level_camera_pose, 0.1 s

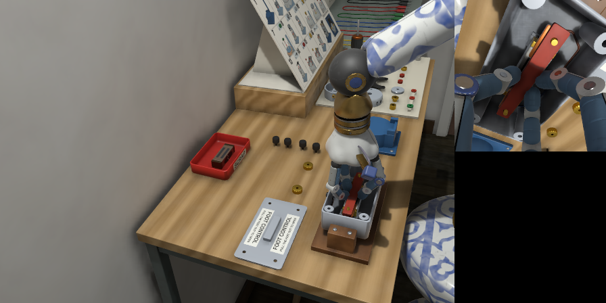R 182 571 625, 6 100 -1, -90 6 43, 15, tips 0 -19 146, 10 9 143, -10 9 144. Base. Camera 638, -6 59 81, 100 10 0
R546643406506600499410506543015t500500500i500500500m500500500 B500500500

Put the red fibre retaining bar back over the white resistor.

R546643406506600499410505542000t500506497i499497499m501497499
